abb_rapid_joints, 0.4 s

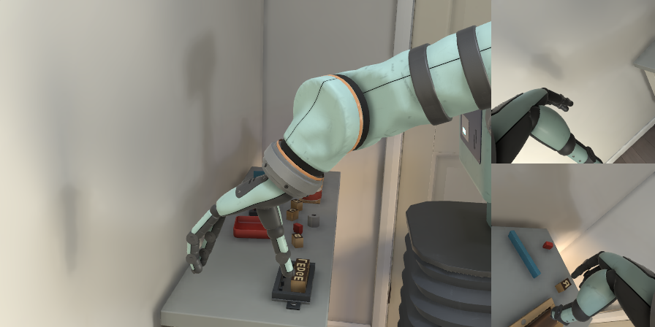R joints 10 81 -15 97 68 -88 113, 423 -584 79, 1 1 -100, 41 -91 0, 34, tips 13 7 105, 12 72 105, 6 36 62. L joints 44 123 -53 122 104 -37 37, 401 449 233, 0 0 -100, -100 0 0, 81, tips 13 10 103, 18 -89 104, 3 -90 105. Torso joints 270. Base. Camera 290 988 513, 19 -94 -28, -98 -20 0
T_ROB_R: MoveAbsJ [9.6,80.7,-15.2,97.0,67.5,-88.4,112.9], vmax, fine, tool0;
T_ROB_R: g_MoveTo 34.4;
T_ROB_R: Set_thumb [12.6,6.9,104.6];
T_ROB_R: Set_index [12.5,71.6,105.1];
T_ROB_R: Set_middle [5.7,36.2,62.0];
T_ROB_L: MoveAbsJ [44.3,123.0,-53.3,121.7,103.6,-37.4,36.5], vmax, fine, tool0;
T_ROB_L: g_MoveTo 80.6;
T_ROB_L: Set_thumb [12.7,10.3,103.3];
T_ROB_L: Set_index [17.8,-89.0,104.3];
T_ROB_L: Set_middle [3.4,-89.5,105.2];
Set_torso [269.9];
Set_base [0.0,0.0,0.0];

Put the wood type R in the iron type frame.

T_ROB_R: MoveAbsJ [19.0,73.7,-19.2,80.8,67.6,-97.8,122.7], vmax, fine, tool0;
T_ROB_R: Set_thumb [12.6,6.4,104.5];
T_ROB_R: Set_index [13.0,71.0,105.1];
T_ROB_R: Set_middle [5.7,36.2,62.1];
T_ROB_L: MoveAbsJ [44.4,123.2,-53.4,121.8,103.6,-37.3,36.4], vmax, fine, tool0;
Set_base [0.0,0.1,0.0];
